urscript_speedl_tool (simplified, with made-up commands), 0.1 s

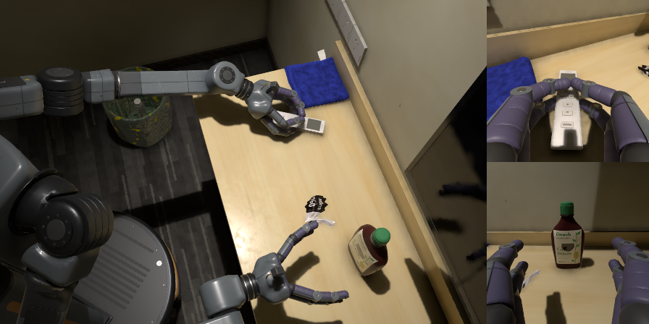R 197 1137 257, 93 14 33, 33 0 -94, 151, tips 22 -87 176, 22 87 176, -22 88 176, -22 -88 176. L 168 1245 713, 84 50 -20, -23 0 -97, 0, tips 22 13 170, 22 -5 167, -22 -29 176, -22 30 176. Camera 1281, 0 91 42, 100 0 0

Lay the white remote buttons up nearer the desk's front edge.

right: speedl(in_tool([0.000, 0.000, 0.000, 0.00, 0.00, 0.00]), a=5)
right: rq_move(0)
right: set_thumb([0.000, 0.000, 0.000])
right: set_index([0.000, 0.000, 0.000])
right: set_middle([0.000, 0.000, 0.000])
right: set_ring([0.000, 0.000, 0.000])
left: speedl(in_tool([0.085, 0.000, -0.052, 0.00, 0.00, 0.00]), a=5)
left: rq_move(201)
left: set_thumb([0.000, 0.000, 0.000])
left: set_index([0.000, 0.000, 0.000])
left: set_middle([0.000, 0.000, 0.000])
left: set_ring([0.000, 0.000, 0.000])
